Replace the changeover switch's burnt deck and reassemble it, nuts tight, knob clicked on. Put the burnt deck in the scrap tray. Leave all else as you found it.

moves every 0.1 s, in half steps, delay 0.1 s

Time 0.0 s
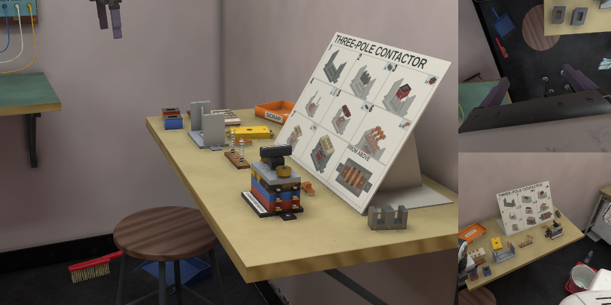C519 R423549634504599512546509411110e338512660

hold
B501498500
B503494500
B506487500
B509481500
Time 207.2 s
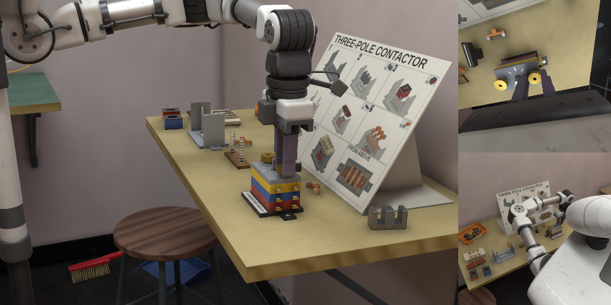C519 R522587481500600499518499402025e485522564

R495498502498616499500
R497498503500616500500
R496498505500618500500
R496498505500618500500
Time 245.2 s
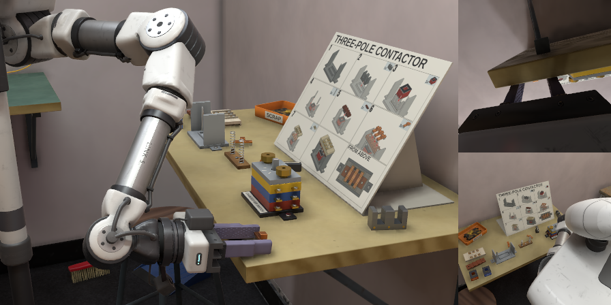C519 R512603451595512529471500596043e475535499

hold
hold
hold
R500500500500500500514
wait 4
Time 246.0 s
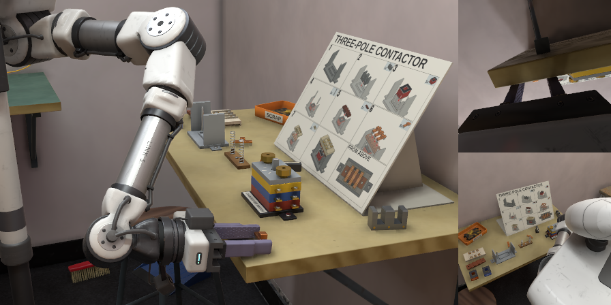C519 R512603451595513529471500596049e475535499

hold
hold
R500496500498500510500
R498490499495500519500
R500490500491500529500
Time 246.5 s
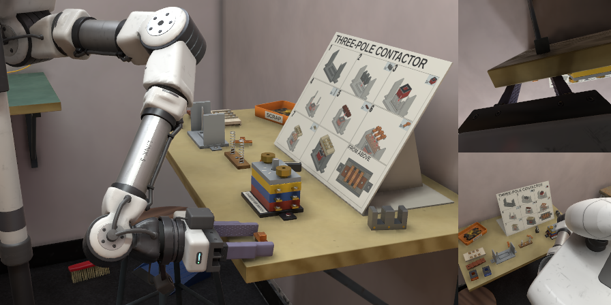C519 R512602451594515529471500596057e475534499

R500492500489500534500
R500496500489498536500
R498498499489500536500
R500500500489500536500
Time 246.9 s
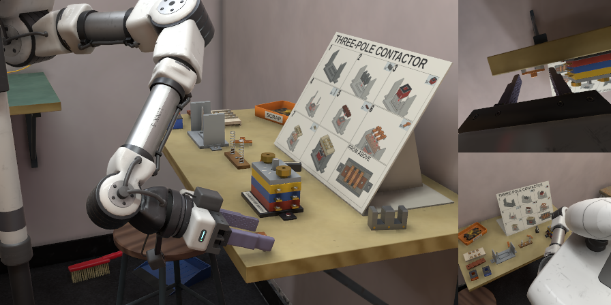C519 R511601451588538527470500596057e479528508

R500500500489500536500
R498500499489500536500
R498500499489500536500
R500500500489500536500
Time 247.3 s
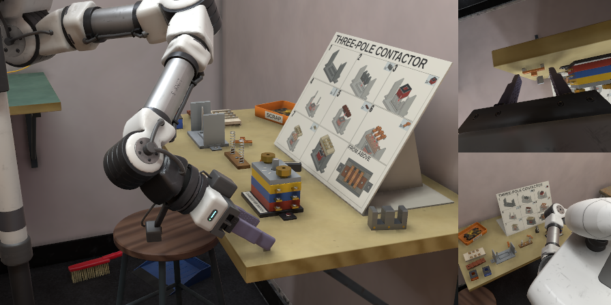C519 R511601450575562523471500596057e482525517

R500500500489500536500
R498500499489500536500
R498500499488500538500
R500500500488500538500
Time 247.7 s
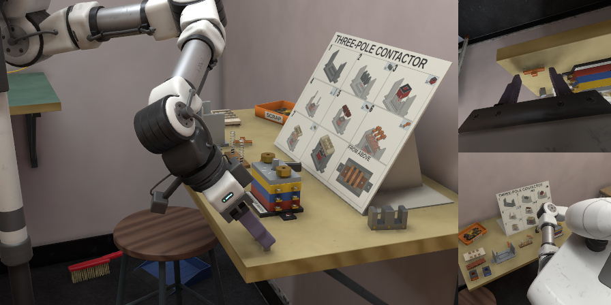C519 R511601450556581517471500596057e485525526

R500500500489500536500
R500500500489500536500
R498500499489500536500
R498500499489500536500
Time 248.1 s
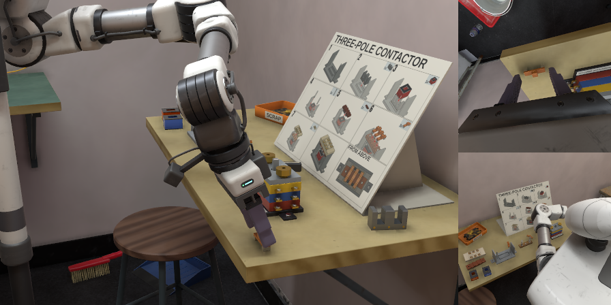C519 R511600450532594510470500596057e487528534

R498500499489500536500
R500500500490500533500
R500500500492500527500
R500500500494500515500
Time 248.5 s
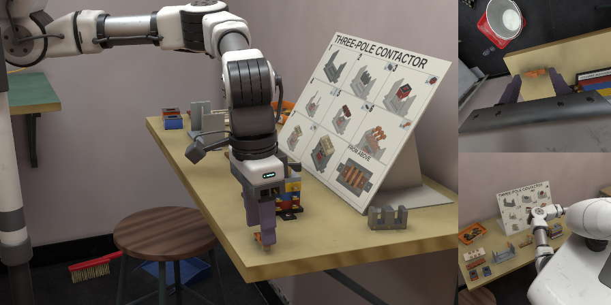C519 R511600450507600502470500596057e488534537

hold
hold
hold
hold
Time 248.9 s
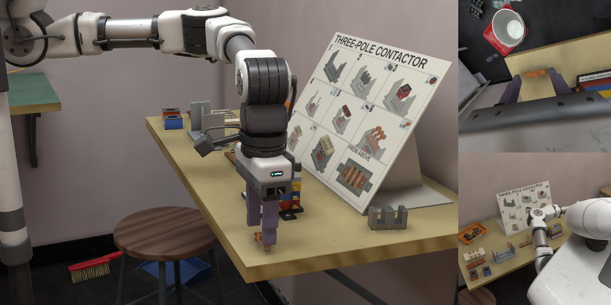C519 R511601450500600500470500596057e488535538

R500510500
R499518502500498500500
R499522502
R500516500
R500510500
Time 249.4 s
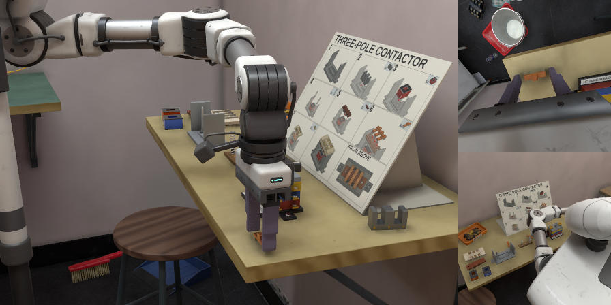C519 R511603450500600500470501595057e488537538

hold
hold
R500500500500500500479
hold
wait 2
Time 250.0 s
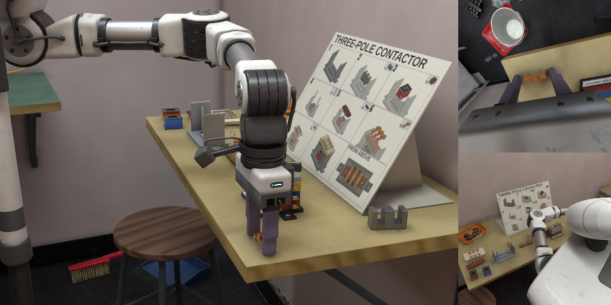C519 R511605450500600500470501595057e488537538

hold
hold
hold
hold
R502484501
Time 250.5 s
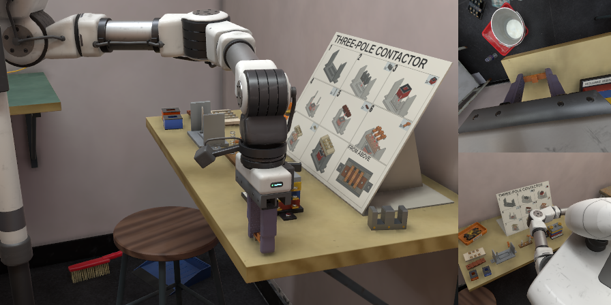C519 R511605450500600500470501595043e488537538

R507468503500500500490
R528454511
R554454520
R582468533
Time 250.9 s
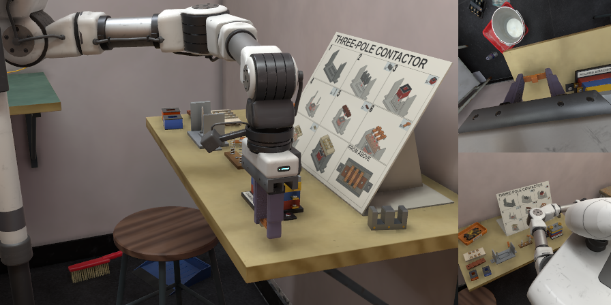C519 R515598452500600499470501595043e488535539

R596488540
R600498552500502500500
R591500566
R568500585501502498500
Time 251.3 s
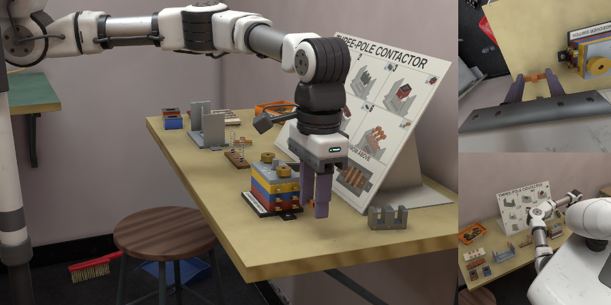C519 R534595461500600500470500595043e488534539

R543502602
R512502611501502498500
R488502613500502500500
R473504607
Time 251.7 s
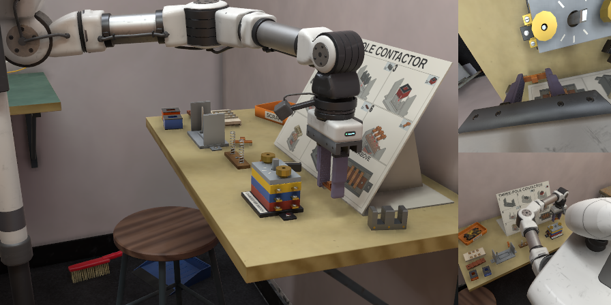C519 R541595483501600500472501596043e488534553

R469508600
R476522574
R484536548
R492538521e496526518
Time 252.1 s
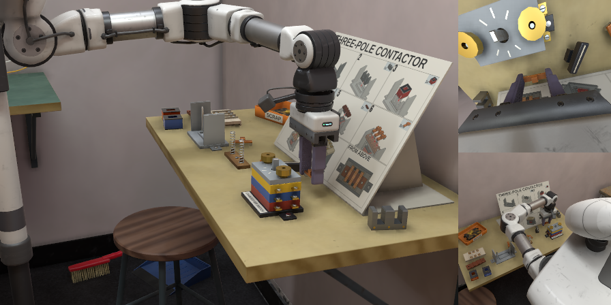C519 R536598501501600499472501596043e483533574

R498530506
R500514500
R500506500
hold
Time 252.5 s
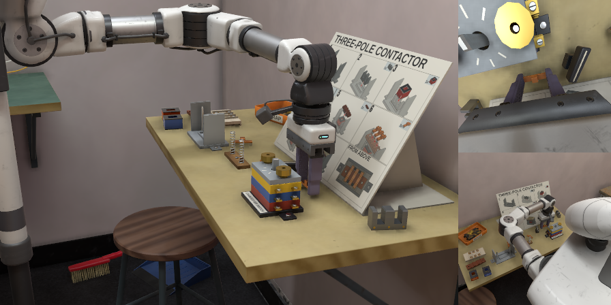C519 R535604503500600500472500596043e483537577

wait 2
R500502500
R500504500
R500506500
R500508500
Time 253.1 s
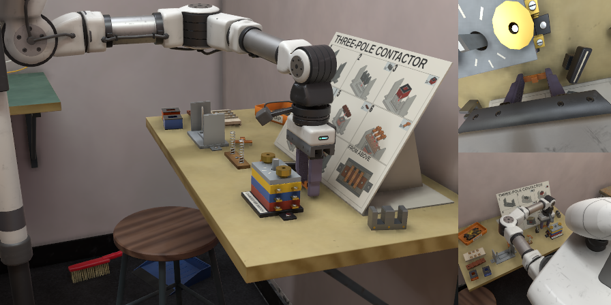C519 R535604503500600500472500596043e483538577

R500508500
R500500500
hold
hold
hold
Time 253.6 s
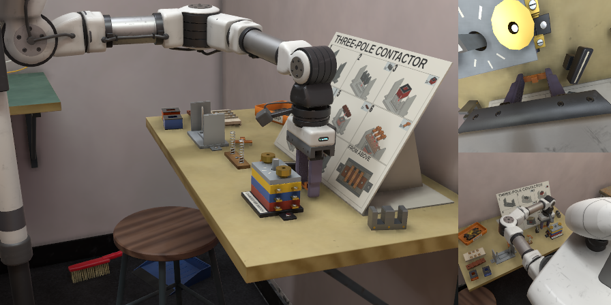C519 R535605503500600500472500596043e483538577

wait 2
R500500500500500500510
R500500500500502500509
hold
R500500500500500500500
R500496500
R500482500
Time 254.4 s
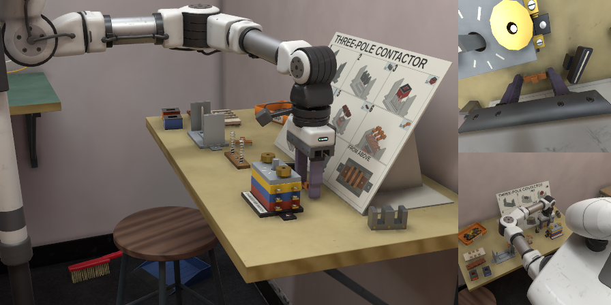C519 R535605503500600500472500596052e483538577

R500468500500496500500
R500458500499480497500
R502452501500460496496
R501450503498434493500
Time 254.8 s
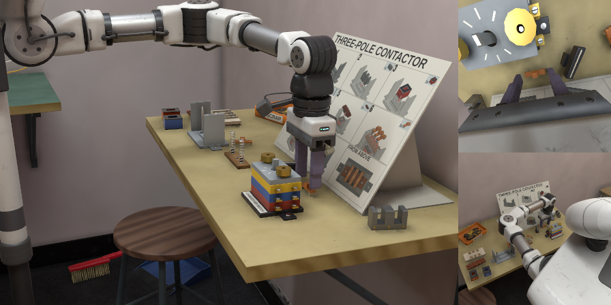C519 R535599502501600499467501594052e482535577

R499450504495412490496
R497452507494400487500
R496456511492398488497
R494462517487398489500
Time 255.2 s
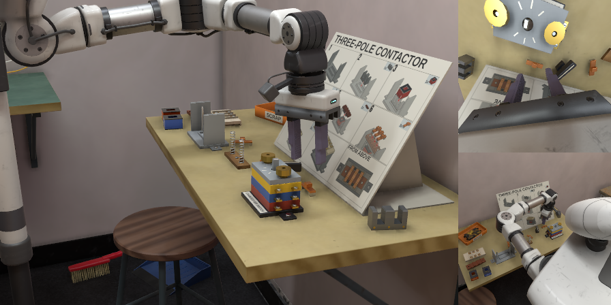C519 R535589503509600499421507561044e481528580

R490468520485398488497
R486476527483398489500e477482538
R482484530481398489496e476490542
R481494533479398488500e475498544
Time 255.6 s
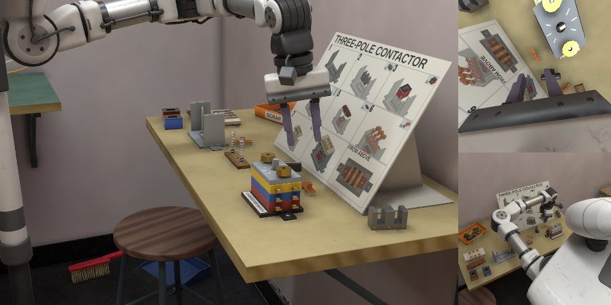C519 R533581508518598499402518492038e476522587

R479502533476398489497e473498543
R479512533474400490500e473504543
R482522532472402489497e474510541
R486532525472406489500e481522533
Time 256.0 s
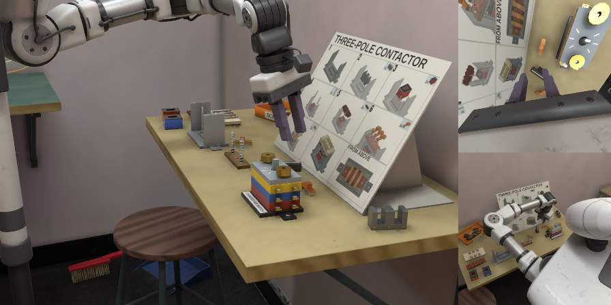C519 R529581514526597499429518432031e471522596

R492538516471416491500
R496538509479438494500
R498534506487462495500
R499526502493482497500
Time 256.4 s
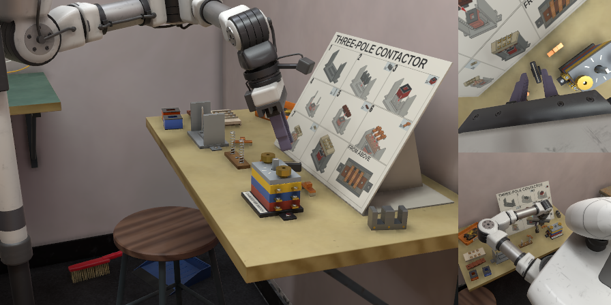C519 R527589519534594498488503401028e468528601

R500518500
R500510500
hold
hold
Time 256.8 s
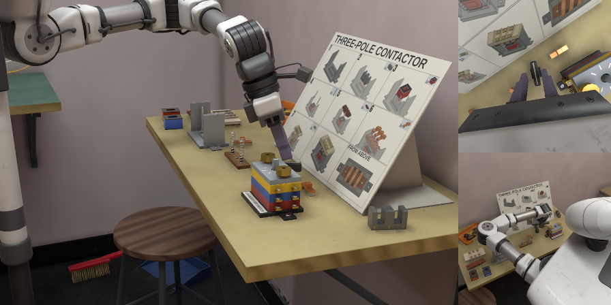C519 R527593519535594498496499400028e468530602

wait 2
R501512498
R503526499502502501500
R503532499
R500528500
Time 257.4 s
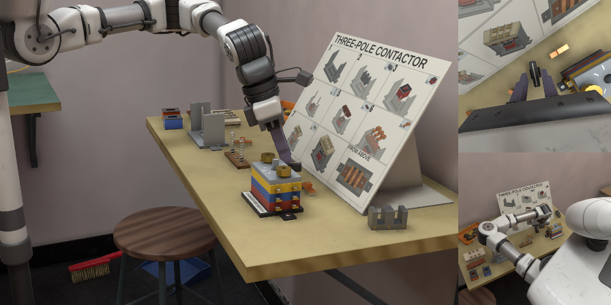C519 R527595519535594498495500400028e468531602

R498516499
R500506500
hold
R500500500500500500478
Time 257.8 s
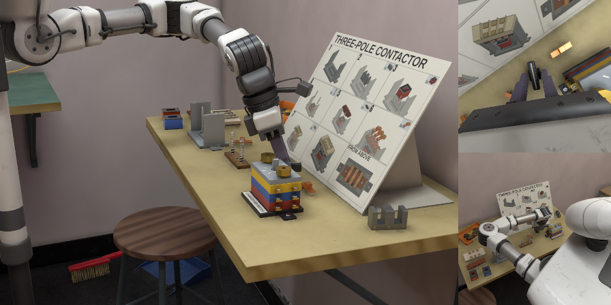C519 R527599518535594498495500400028e469533601

hold
hold
hold
hold
hold
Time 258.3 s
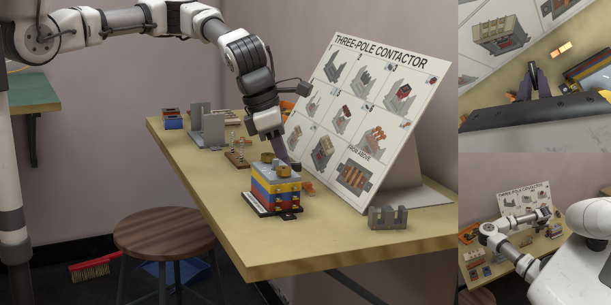C519 R527599518535594498495500400013e469533601

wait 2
R502486501
R502468501
R500452500500498500500
R498440499500494500500
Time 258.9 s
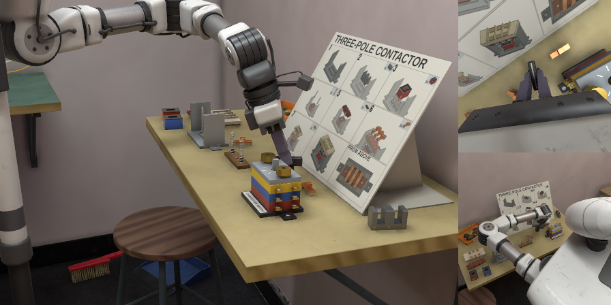C519 R527595518535594498495500400013e468532601

R496428492500488500500
R495418479500482500500
R489424455500478500500
R482438434502474501500
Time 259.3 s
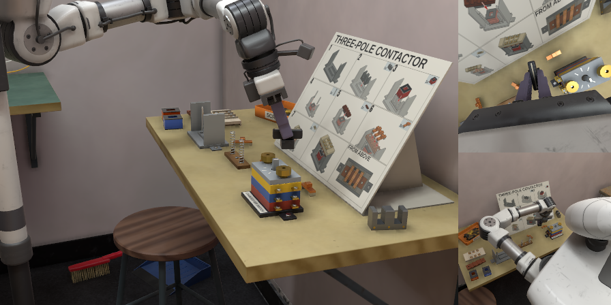C519 R526580516535594501505500400013e469524599

R476462416502474501500
R475484407500474500500
R477504412500478500500
R481512427500484500500
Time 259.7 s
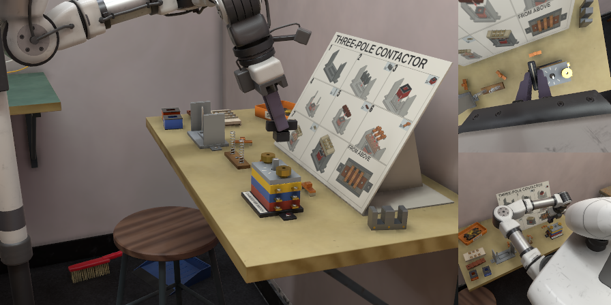C519 R522573500534594508521500402013e477517583

R487518455500490500500
R493520478
R498514493
hold
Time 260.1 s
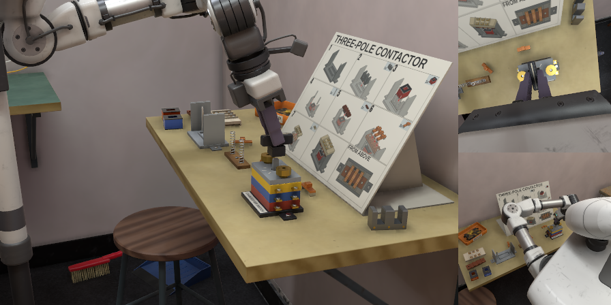C519 R519576490533594511530501405013e481518572

hold
hold
R500502500
R500506500
R500510500
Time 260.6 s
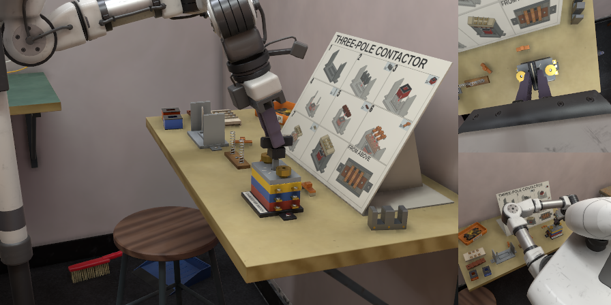C519 R519577489533594511529500404013e482518572

R500510500
R500510500
R500512500
R500512500
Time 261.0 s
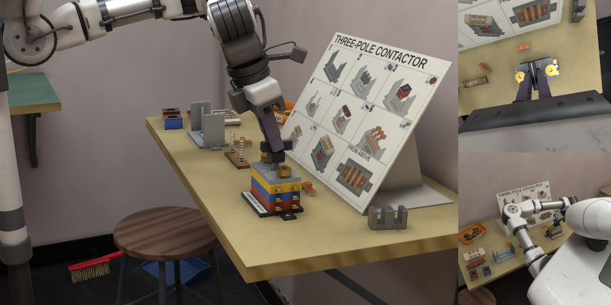C519 R519579489533594511529500404013e482519572

R500512500
hold
R500504500
hold
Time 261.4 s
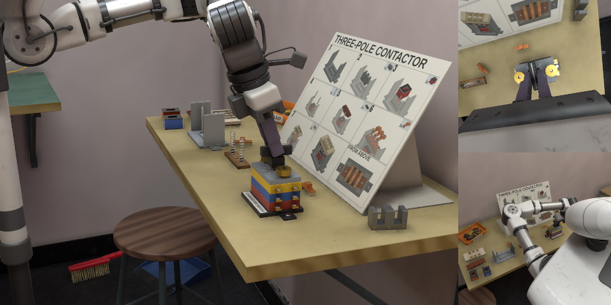C519 R519581489533594511529500404013e482520572

hold
R500506500
R500512500
R500518500499500502500
R500524500499500504500
R500530500500500506500
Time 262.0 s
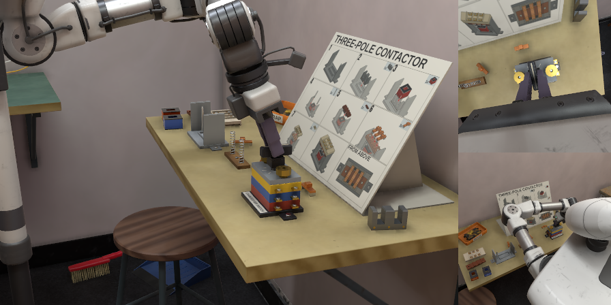C519 R519581489534594510530500404013e482520572

R500534500
R500538500500500506500
R499540502
hold
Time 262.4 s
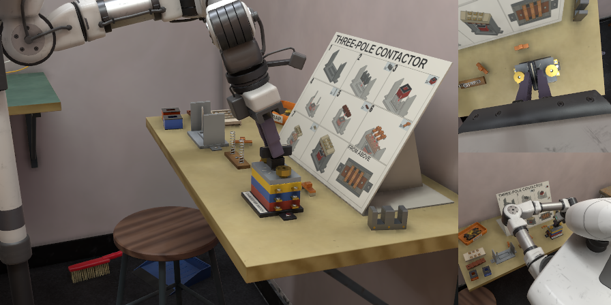C519 R519581489533594511530500405013e482520572

R500538500
R500528500
R500518500500502504500
R500510500501502503500
R502500501502500501500
